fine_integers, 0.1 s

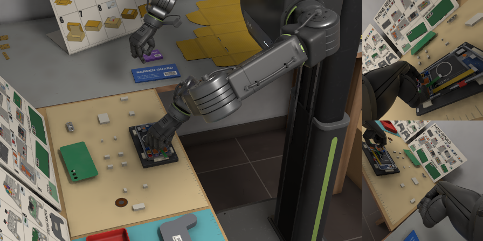R 390 -269 127, 0 0 -100, 93 37 0, 0, tips 18 37 68, 15 40 104, 6 36 63, -9 34 55, -19 33 50. L 430 49 26, 3 1 -100, -98 -17 -3, 1, tips 15 -29 90, 15 -50 92, 5 -36 63, -8 -34 55, -18 -33 50. Base. Camera 749 1248 1084, -24 -75 -61, -95 31 0
38999,-26856,12666,-17664,-25966,-26,0,1776,3692,6771,1480,3973,10414,563,3644,6266,-855,3379,5547,-1855,3260,5020,43034,4898,2631,-23857,20030,-325,104,1453,-2942,9007,1508,-4966,9194,485,-3645,6262,-834,-3371,5538,-1816,-3296,4952,0,0,0

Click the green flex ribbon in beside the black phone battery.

39010,-26884,12651,-17665,-25967,-23,0,1772,3701,6775,1477,3962,10453,568,3590,6285,-858,3380,5539,-1850,3261,5011,43029,4906,2065,-23858,20050,-333,124,1458,-2985,9010,1490,-4986,9202,469,-3646,6275,-839,-3372,5525,-1785,-3298,4930,0,11,1
